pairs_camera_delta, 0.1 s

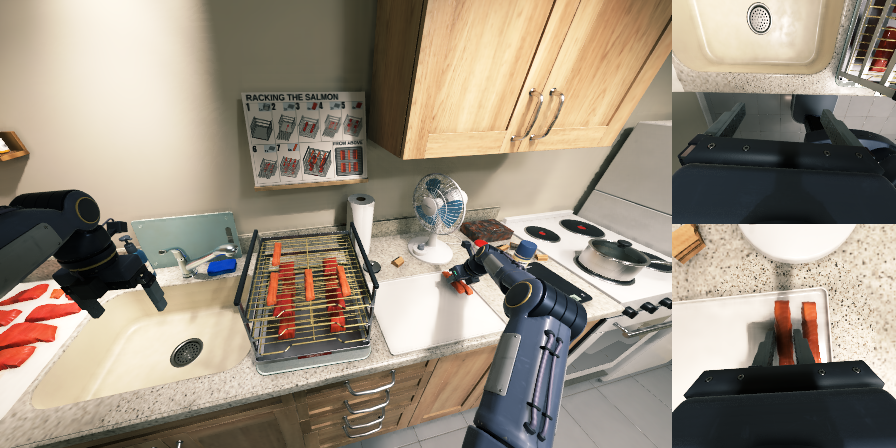R 472 223 898, -9 52 85, 98 -11 17, 26. L -428 173 463, 0 85 53, 99 -7 12, 110. Base. Head -8 32. Camera 887, 0 -85 -53

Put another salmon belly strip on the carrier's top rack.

R: position x=-17 y=-29 z=-22 rotation rx=+0.0 ry=+0.0 rz=-0.1 grip=-2 | L: position x=+0 y=+0 z=+0 | base forward=+0 left=+0 turn_left=+0.0
